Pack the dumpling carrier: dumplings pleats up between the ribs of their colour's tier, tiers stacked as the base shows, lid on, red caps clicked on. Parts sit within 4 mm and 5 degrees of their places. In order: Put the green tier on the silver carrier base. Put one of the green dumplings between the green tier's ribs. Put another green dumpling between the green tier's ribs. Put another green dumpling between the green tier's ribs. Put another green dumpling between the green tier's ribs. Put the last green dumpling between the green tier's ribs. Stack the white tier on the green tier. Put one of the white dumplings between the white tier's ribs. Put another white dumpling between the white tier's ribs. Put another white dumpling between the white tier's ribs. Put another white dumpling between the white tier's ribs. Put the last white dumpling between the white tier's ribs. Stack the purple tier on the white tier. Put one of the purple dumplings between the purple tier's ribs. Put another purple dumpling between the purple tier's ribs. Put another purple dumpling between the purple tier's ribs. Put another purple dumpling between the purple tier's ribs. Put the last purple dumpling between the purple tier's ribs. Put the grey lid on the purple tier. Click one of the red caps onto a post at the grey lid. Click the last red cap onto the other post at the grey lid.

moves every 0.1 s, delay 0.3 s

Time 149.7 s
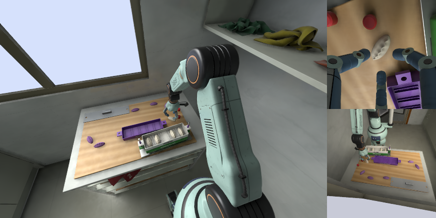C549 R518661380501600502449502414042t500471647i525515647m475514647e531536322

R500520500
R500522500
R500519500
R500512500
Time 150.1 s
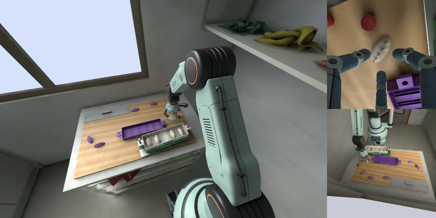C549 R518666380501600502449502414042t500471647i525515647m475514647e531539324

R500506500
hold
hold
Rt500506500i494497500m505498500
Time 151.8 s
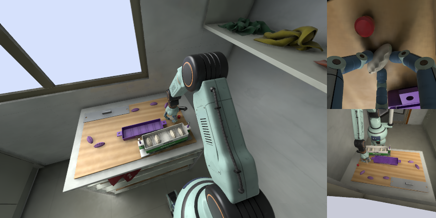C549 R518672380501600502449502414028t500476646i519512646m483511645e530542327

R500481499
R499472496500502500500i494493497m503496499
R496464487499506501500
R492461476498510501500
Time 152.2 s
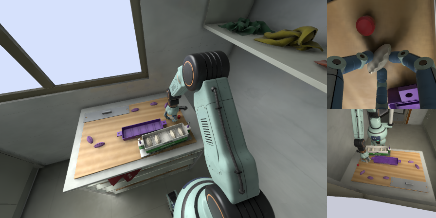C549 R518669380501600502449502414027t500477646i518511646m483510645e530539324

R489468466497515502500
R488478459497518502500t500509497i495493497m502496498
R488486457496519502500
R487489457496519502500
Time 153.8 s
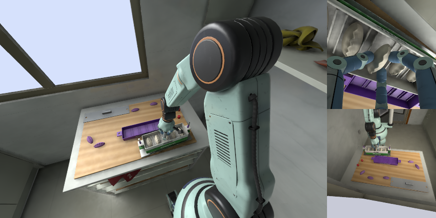C549 R504656337492599492407489464026t500478646i518510646m483510645e528520301

R500504500501501500500t500507497i497494498m499496500
R500507499t500505498i499496499m498498501
R500506499501501500500t500503498i500497499m497499500
Rt500502499i501498500m497500501
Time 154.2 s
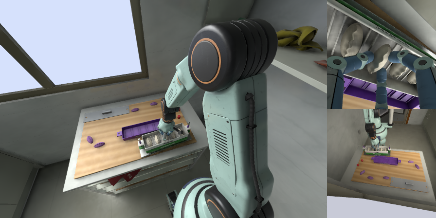C549 R504656337492599492407490464026t500478646i518510646m483510645e528520302

Ri501499500m498501500
Rt500501500i501500500
Rm499501500
Ri501500500m500501500
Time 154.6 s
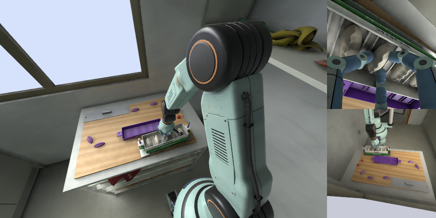C549 R504658337492599493407490465028t500477646i518510646m480510646e528521303

Rt500501500
hold
R500499500t500499500i501500500m499500500
R500496500
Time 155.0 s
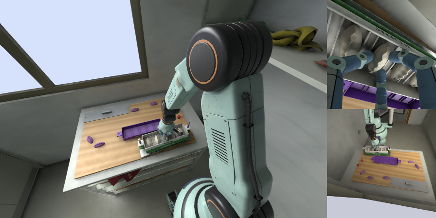C549 R504658337492599493407490465030t500477646i519511646m480511646e528521302

R500492500t500499500i501500500
R500487500i502501500m499500500
R500484500t500499500m499501500
R500486500i502501500
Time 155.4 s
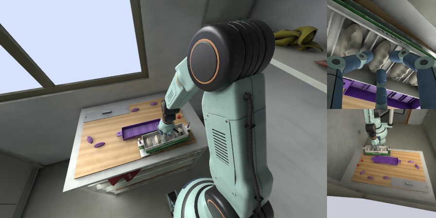C549 R504656337492599493407490465031t500476646i520511646m479511646e528520301

R500490500
hold
hold
R500500500i500501500
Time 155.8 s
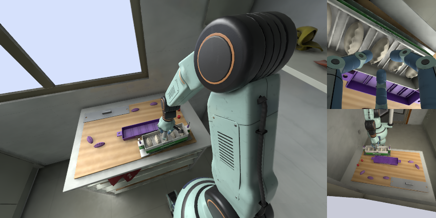C549 R504651337492599493407490465034t500475646i522512646m479512646e530517298

hold
hold
R501500500501498501500
R502499501501495501500
R503499502502491500500
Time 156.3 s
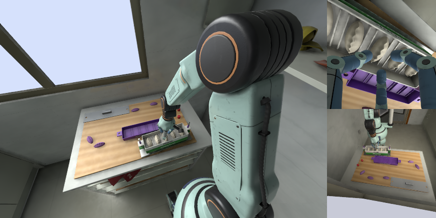C549 R504650337492599493407490465034t500475646i522513646m479512646e530516297

R505498502502487500500
R506498502503485500500
R507498503503483500500
R507498503503482500500
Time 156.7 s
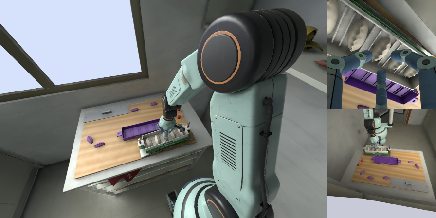C549 R506650337492600495412490453034t500475646i522513646m479512646e531516296

R506497502503482499500
R506497502504482499500
R507498503504482499500
R507498503503483499500
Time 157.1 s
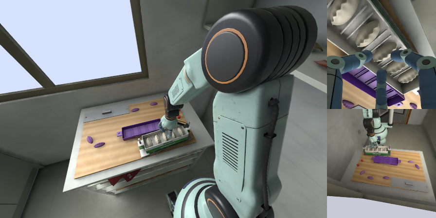C549 R509649338493600497428493431034t500475646i522513646m479512646e532515295

R507498503503483499500
R507498502503482499500
R507498502502482499500
R506497502502482499500
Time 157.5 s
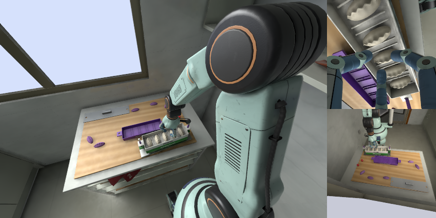C549 R512648340495600501449498414034t500475646i522513646m479512646e534514294

R506497503503482499500
R507498503503483499500
R507500503503483498500
R506503502502485498500
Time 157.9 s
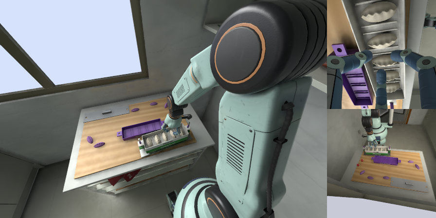C549 R514647341496600503471501404034t500475646i522513646m479512646e535514293

R505506502502487499500
R503509501501491499500
R501510500501495499500
R500507500
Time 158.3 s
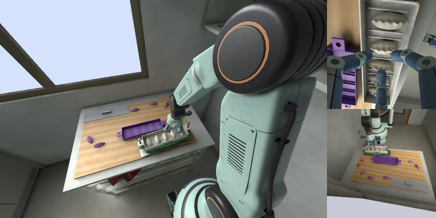C549 R517648342497600506497506400034t500475646i522513646m479512646e536513293

hold
hold
hold
R501505500
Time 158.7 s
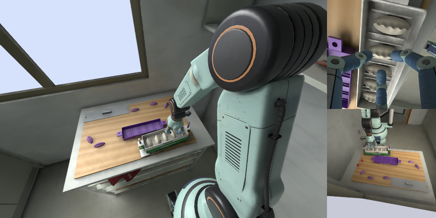C549 R518651342497600507502507400034t500475646i522513646m479512646e535515295

R501510500500499500500
R500513501
R500514501
R500512500
R500509500
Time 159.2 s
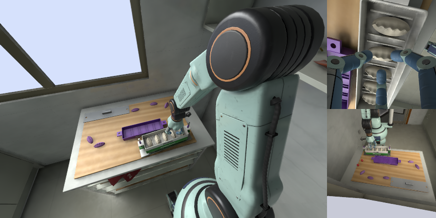C549 R518653342497600507502507400034t500475646i522513646m479512646e534516297

hold
R500502500
hold
Rt500505500i497498500m503498500
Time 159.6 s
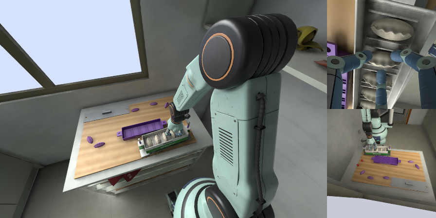C549 R518658342497600507503507400034t500475646i522513646m479512646e533519301

hold
Ri497498500
Rt500505500i497498500m503498500
Rt500505500i497498500m503498500
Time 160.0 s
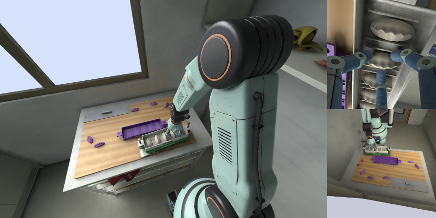C549 R518658342497600507503507400033t500475646i522513646m479512646e533519301

Rt500502500i499499500
Rt500501499i497499499m502499499
hold
hold
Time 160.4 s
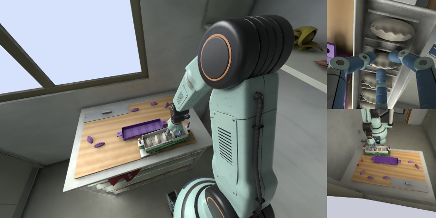C549 R518658342497600507503507400025t500481647i519511647m482510646e533519301

Ri498499499
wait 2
R500500500500501500500
R500500500500502500500
R501500500500503501500
hold
R500500500500501500500i499500500m501500500
Rt500499500i501501500m499501500
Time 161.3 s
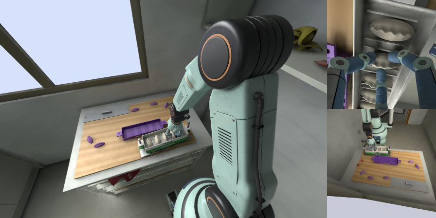C549 R518658342497600507501507400025t500481646i518510646m482510646e533519301

Rt500496500i503502500m497502500
hold
Rt500496500m498501500
R500499500
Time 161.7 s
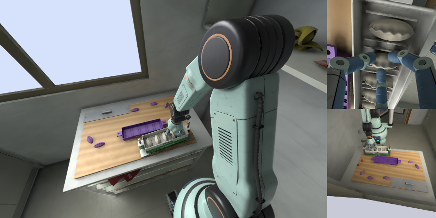C549 R518658342497600507499507400025t500481646i518510646m481511646e533518301

R500493500
R500487500
R500484500
R500485500
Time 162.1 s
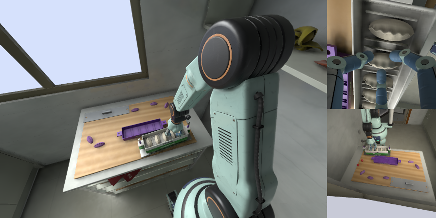C549 R518658342497600507499507400032t500476646i521512646m479512646e533518301

R500491500
hold
hold
hold
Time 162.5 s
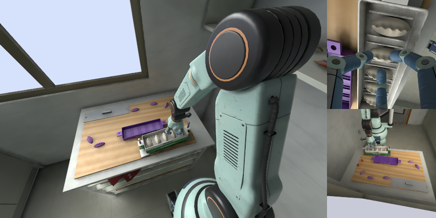C549 R518651342497600507499507400032t500476646i521512646m479512646e535515296

R504500501499501499500
R508500503498503497500
R513499505498505494500
R517499506497506492500
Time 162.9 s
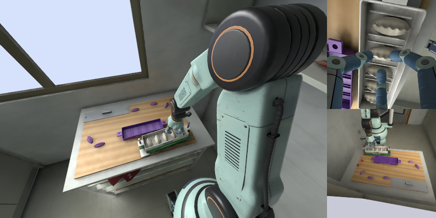C549 R519651342498600506499506400032t500476646i521512646m479512646e535515296

R520499507497506491500
R520499506497506491500
R514499505498505493500
R509499503499503496500
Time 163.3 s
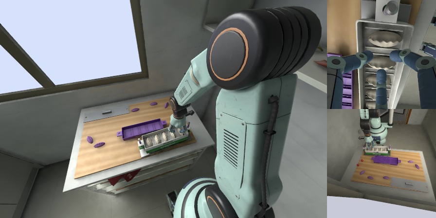C549 R525651344507600502492503400032t500476646i521512646m479512646e535516297

R505499502500501498500
hold
hold
hold
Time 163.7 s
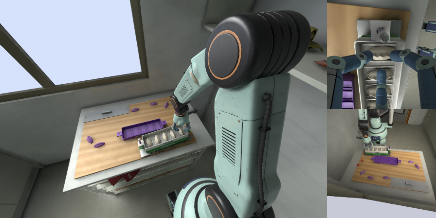C549 R531650346515599499486501401032t500476646i521512646m479512646e535517300

R500505499
R500510499
R500513500
R499514501
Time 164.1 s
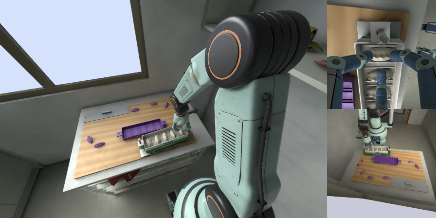C549 R531651346516599499486502401032t500476646i521512646m479512646e535517300

R500512500
R500508500
R500504500
hold
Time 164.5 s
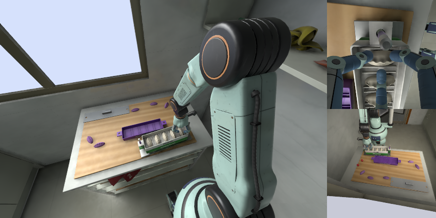C549 R531657346516599499486501401032t500476646i521512646m479512646e534520304

hold
Rt500504500i496498500m503498500
hold
Rt500504500m504498500
Rt500504500i496498500m504498500
Rt500504500i496498500
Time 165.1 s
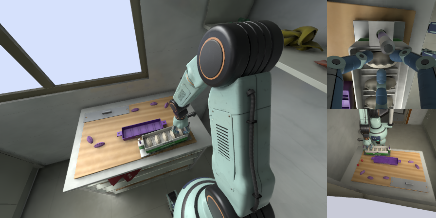C549 R531658346516599499486502401029t500478646i520511646m480511646e533521305

Rt500504500i501500500m501499500
R500501500t500502499i497499499m503498499
Rt500501499
hold
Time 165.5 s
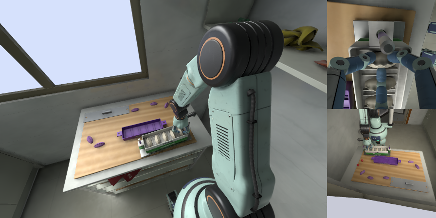C549 R531658346516599499486502401022t500482647i517510647m483510647e533521305

hold
R499500501
R498500502500501500500
Rt500499500i499500499m501500499
Rt500496500i502502500m498501500
Rt500495500i504503500m496502500
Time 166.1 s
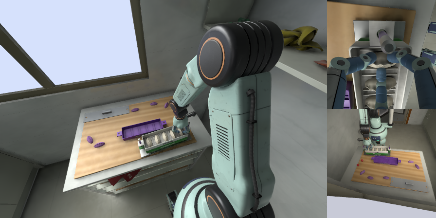C549 R530658347515599499485502401022t500482646i517509647m483510647e533521305

Rt500495500m496502500
hold
R500499500m499501500
R500494500
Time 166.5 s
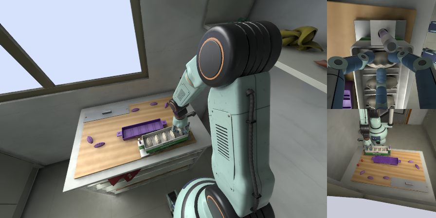C549 R530658347515599499485502401029t500477646i519511646m480511647e533521305

R500487500
R500484500
R500485500
R500491500
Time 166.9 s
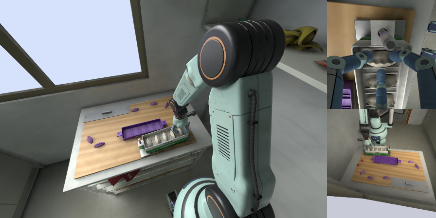C549 R530655347515599499485502401032t500476646i521512646m479512646e534520303

hold
R500500500
hold
R500499500t500494500i506503500m494503500
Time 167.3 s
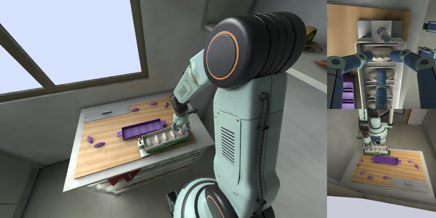C549 R530651347515599499485502401032t500476646i521512646m479512646e535518300

R498496501t500482500i516509500m484509500
R495494501500501500500t500471500i526515500m474515500
R490493502500503500500t500464500i532518500m468519500
R486493503501504501500t500465501i533519500m467519500
R481494504501505501500t500477500
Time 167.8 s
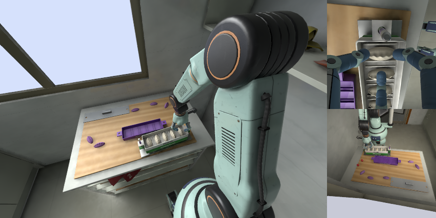C549 R529649347516599499485502401062t500460647i533519647m467519647e535517299

R476495506501506502500t500487500
R471497507501507502500t500493499
R469498507501508502500t500496499
R468499507501509503500
